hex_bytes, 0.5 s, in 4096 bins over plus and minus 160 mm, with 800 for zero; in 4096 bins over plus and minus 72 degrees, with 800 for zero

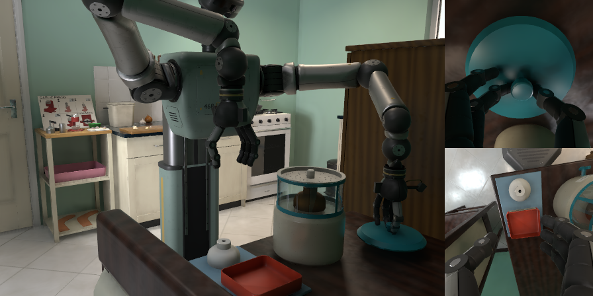R 23 200 920, 0 100 0, 85 0 52, 64, tips 0 -42 145, 23 40 146, 0 40 146, -23 40 146. L 500 429 1070, 1 100 0, -4 0 -100, 24, tips 0 26 145, 23 -37 146, 0 -15 146, -23 -37 146. Base. Camera 1252, 0 18 98, 100 0 0

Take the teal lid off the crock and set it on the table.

8008008008008008007C18008008008008008008008008008008008007FA80099D800800800EBE80082F82B800800800800800800800800800800800800
